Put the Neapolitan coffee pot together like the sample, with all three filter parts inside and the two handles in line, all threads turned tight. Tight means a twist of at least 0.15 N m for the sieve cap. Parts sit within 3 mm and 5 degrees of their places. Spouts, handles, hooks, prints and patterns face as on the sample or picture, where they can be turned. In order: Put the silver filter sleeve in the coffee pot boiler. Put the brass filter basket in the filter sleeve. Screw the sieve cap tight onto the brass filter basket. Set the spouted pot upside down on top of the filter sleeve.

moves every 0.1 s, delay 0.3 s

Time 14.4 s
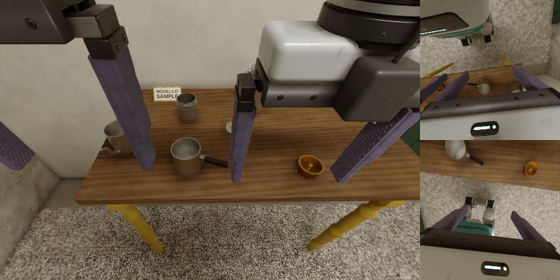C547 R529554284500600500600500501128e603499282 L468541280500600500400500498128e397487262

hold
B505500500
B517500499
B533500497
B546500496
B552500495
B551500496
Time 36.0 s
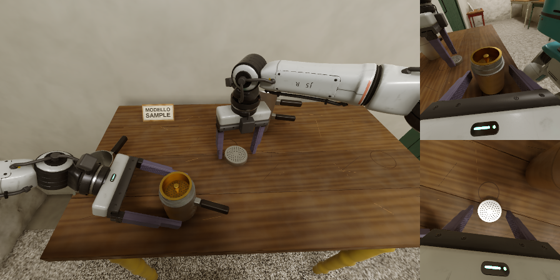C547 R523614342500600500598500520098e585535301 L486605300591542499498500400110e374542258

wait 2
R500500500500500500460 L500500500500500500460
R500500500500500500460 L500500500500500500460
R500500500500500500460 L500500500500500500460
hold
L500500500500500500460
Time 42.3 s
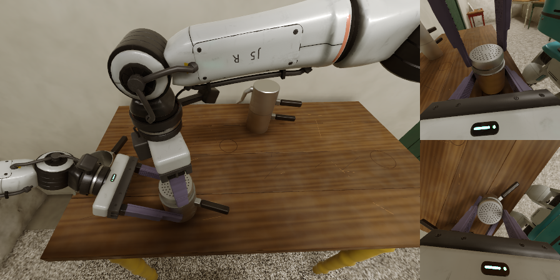C547 R484590300500600500523500403074e558510299 L486605300591542499499500400081e374542258

R499503500500554500500
R499503500500554500500e495485493
R499503500500553500500
R499503500500553500500
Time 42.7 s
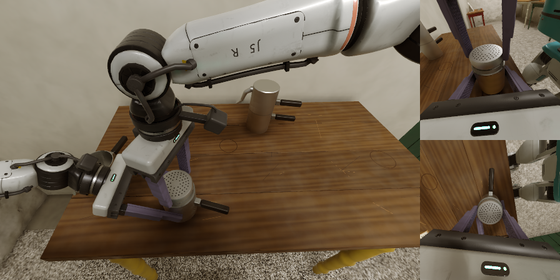C547 R484591300500600500446500416074e557506297 L486605300591542499499500400081e374542258

R499503500500553500500
R499503500500553500500
R500503500500554500500
R500503500500554500500
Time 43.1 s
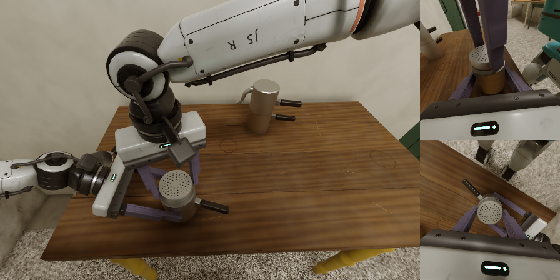C547 R484591300500600500402500480074e555499293 L486605300591542499499500400081e374542258

R500503500500553500500
R500503500500551500500e489485487
R500503500500542500500
R500503500500531500500
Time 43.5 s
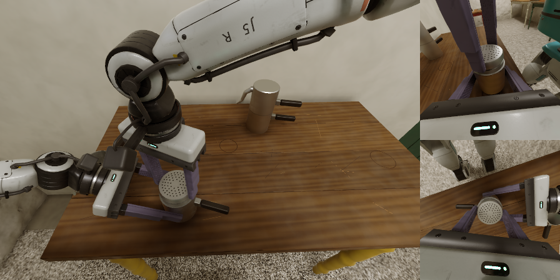C547 R484591300500600500417500556074e552493289 L487605300591542499499500400081e374542258

R500503500500517500500
hold
R500503500500501500500
hold
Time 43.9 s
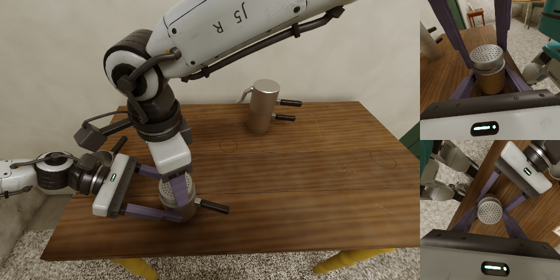C547 R484590300500600500457500590074e549489286 L487605300591542499499500400081e374542258

R500503500500500500515
hold
hold
hold
hold
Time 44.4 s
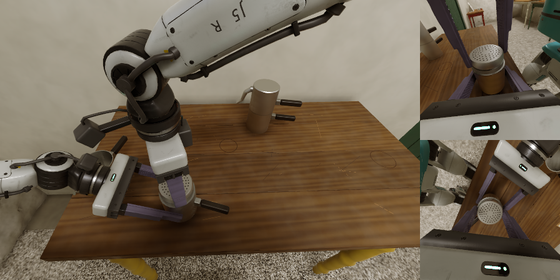C547 R484591300500600500462500592074e549489285 L487605300591542499499500400081e374542258

hold
R500500500500498500500
R500500500500489500500
R500499500500477500500
R500499500500463500500
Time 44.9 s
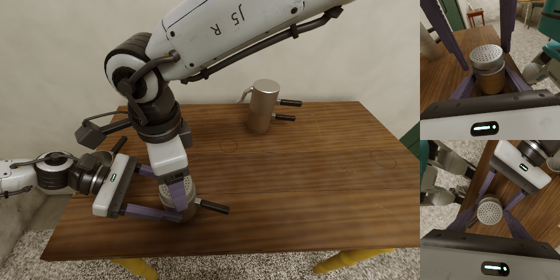C547 R484591300500600500461500592089e549489285 L487605300591542499498500400081e374542258

R501499500500452500500
R500500500500448500500
R500500500500447500500
R500500501500447500500
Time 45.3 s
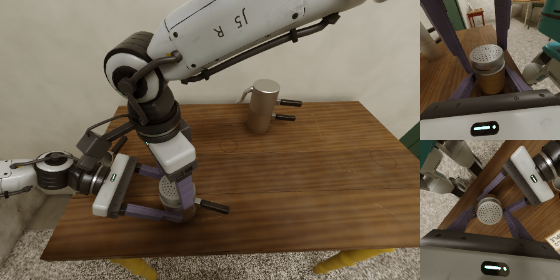C547 R484591300500600500426500567089e552493289 L487605300591542499498500400081e374542258

R500500501500446500500
R500499500500446500500
R500499500500447500500
R500500500500447500500e504509505
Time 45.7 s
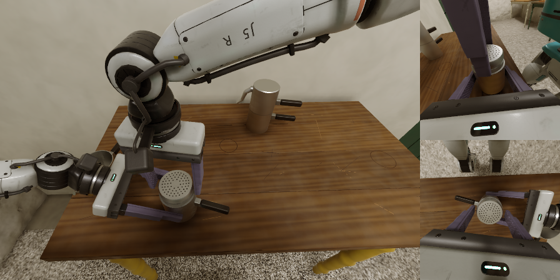C547 R484591300500600500400500493089e555500294 L487605300591542499499500400081e374542258

R500500500500447500500
R500500500500447500500
R500499500500447500500
R500499500500446500500
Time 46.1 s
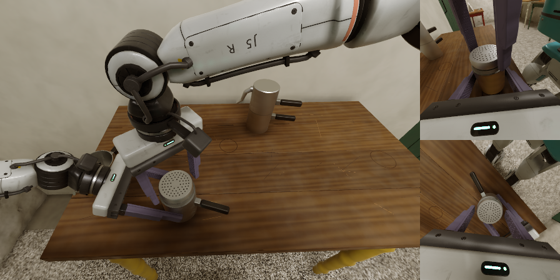C547 R484591300500600500436500423089e557506297 L487605300591542499499500400081e374542258

R500500500500446500500
R500500500500447500500
R500500500500447500500
R500500500500446500500
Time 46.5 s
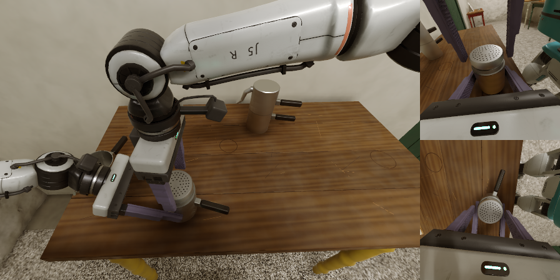C547 R484590300500600500513500401089e558511299 L487605300591542499499500400081e374542258

R500500500500448500500e501506502
R500500500500458500500
R500500500500470500500
R500500500500484500500
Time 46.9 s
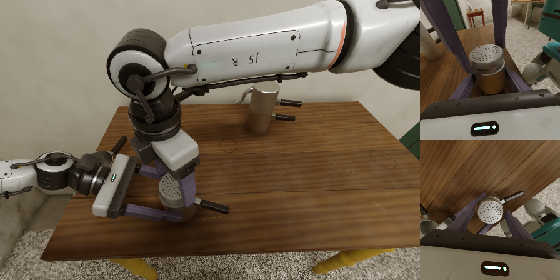C547 R484590300500600500581500441089e559516300 L487605300591542499499500400081e374542258

hold
hold
R500500500500500500460
R500500500500500500460
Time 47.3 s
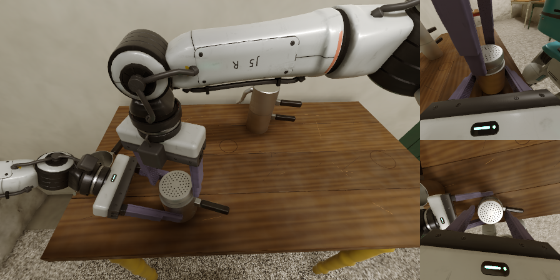C547 R484591300500600500597500475089e559517301 L487606300591542499499500400081e374542258

R500500500500500500460
hold
R500500500500500500460
R500500500500500500490
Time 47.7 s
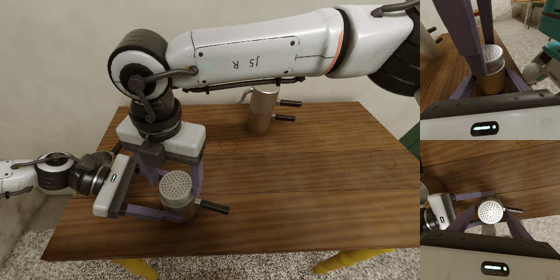C547 R484591300500600500597500475076e559517301 L487606300591542499499500400081e374542258

R500500500500502500490
R500500500500511500490
R500501500500523500500
R500502501500536500500
R500502501500546500500
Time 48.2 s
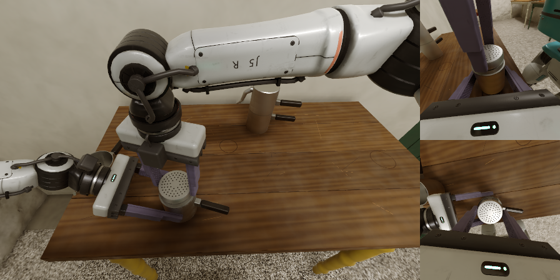C547 R484591300500600500596500472074e559517301 L487606300591542499499500400081e374542258

R500502501500551500500
R500502501500552500500e498489496
R500502501500552500500
R500502501500552500500
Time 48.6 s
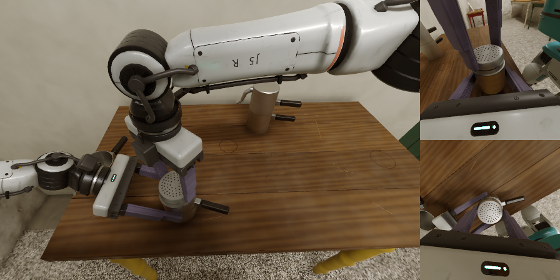C547 R484591300500600500565500424074e559514300 L487606300591542499499500400081e374542259

R500502501500552500500
R500502501500552500500
R501502501500552500500e498487495
R501502501500552500500
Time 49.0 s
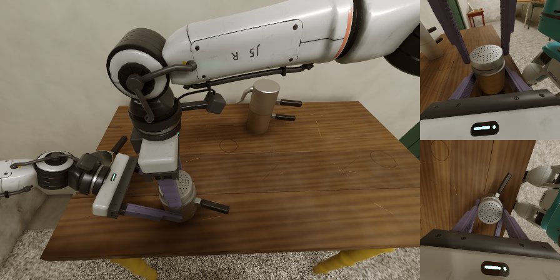C547 R484590300500600500491500400074e558509298 L487605300591542499499500400081e374542258

R501503501500552500500
R501503501500552500500
R501503501500552500500
R501503500500552500500
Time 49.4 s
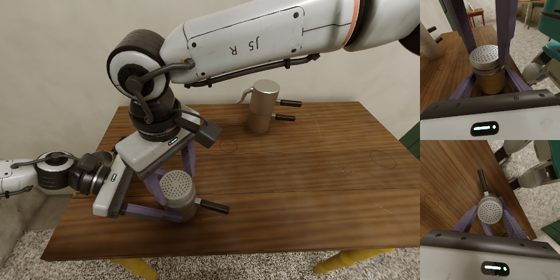C547 R484591300500600500423500436074e556504296 L487605300591542499499500400081e374542259

R501503500500552500500e494484490
R501503500500552500500
R501503500500552500500
R501503500500552500500
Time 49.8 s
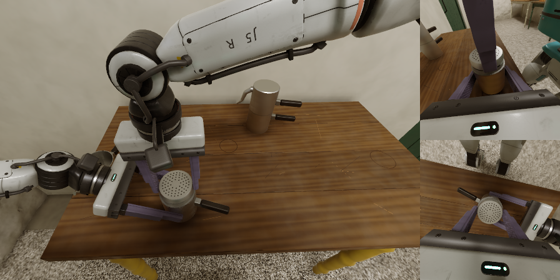C547 R484591300500600500400500509074e554498292 L487605300591542499499500400081e374542259

R501503500500552500500
R501503500500550500500
R501503499500541500500
R501503499501530500500
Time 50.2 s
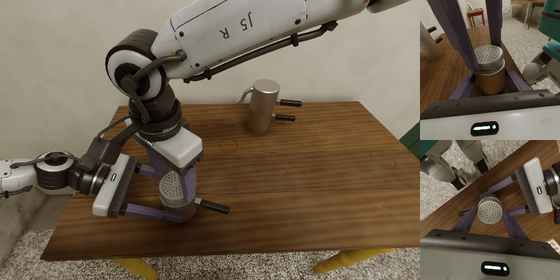C547 R484591300500600500436500577074e551491288 L487605300591542499499500400081e374541258

R501503499501516500500
R501503500500505500500
hold
hold
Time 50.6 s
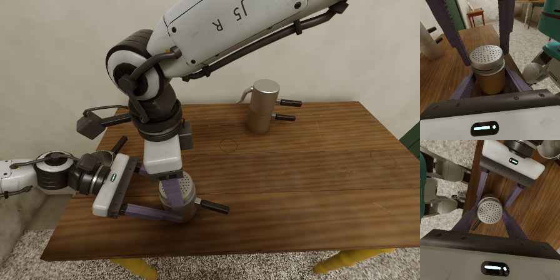C547 R484591300500600500486500599074e548487284 L487605300591542499499501400081e374542258

R501503499501499500515
hold
hold
hold
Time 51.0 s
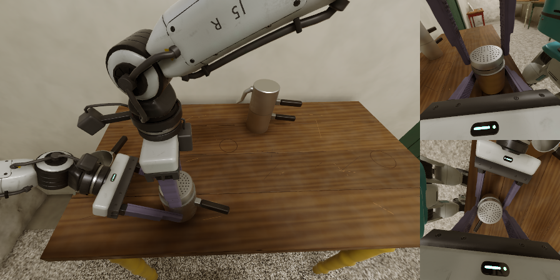C547 R484591300500600500488500599074e548487284 L487605300591542499499501400081e374542258

R500502500500500500500
hold
R500500500500498500500
R500500500500489500500
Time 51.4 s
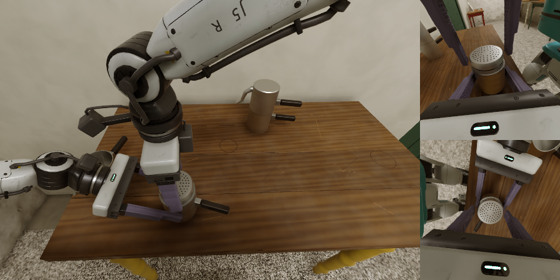C547 R484591300500600500487500599089e548487284 L487605300591542499499500400081e374542258

R500500500500477500500
R500500500500464500500
R500500500501454500500
R500500500501450500500
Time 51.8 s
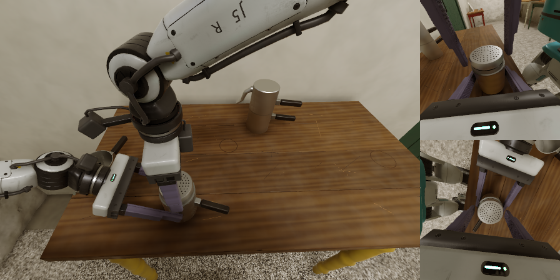C547 R484591300500600500476500597089e549489286 L487605300591542499499500400081e374542258

R500500500500449500500
R500500501500449500500
R500500501500448500500
R500500500500448500500
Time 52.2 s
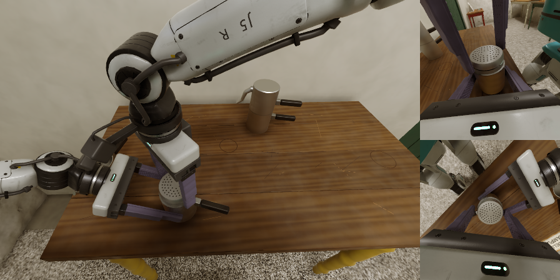C547 R484591299500600500419500559089e553495291 L487605300591542499499500400081e374542258

R500500500500449500500
R500500500500449500500
R500500500500449500500
R500500500501449500500e503508504
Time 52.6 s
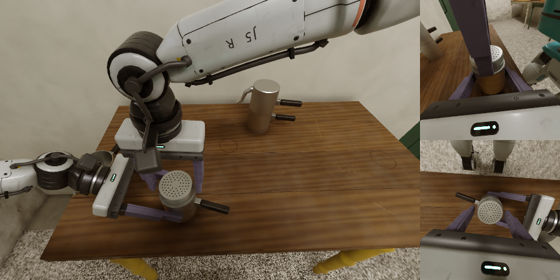C547 R484591300500600500401500485089e556502295 L487605300591542499499500400081e374542258

R500500500501449500500
R500499500500448500500
R500500501500448500500
R500500500500449500500
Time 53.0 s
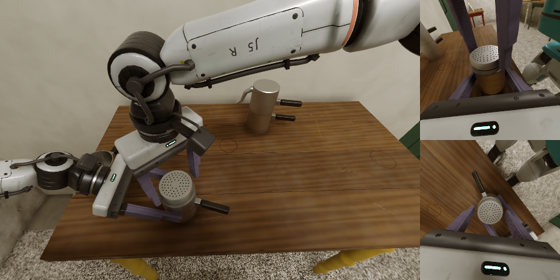C547 R484591300500600500433500426089e557506297 L487605300591542499499500400081e374542258

R500500499500449500500
R500500500500448500500
R500500500500448500500
R500500501500449499500
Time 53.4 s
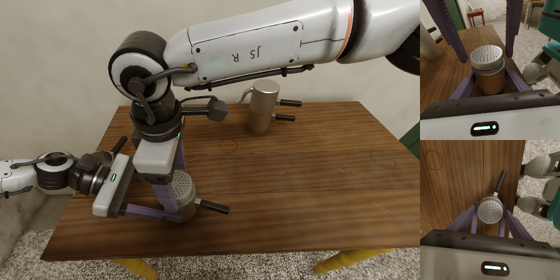C547 R484591300500600500514500401089e559512299 L487605300591542499499500400081e374542258

R500500500500451499500e499504501
R500500500500460500500
R500500500500471500500
R500500500500484500500
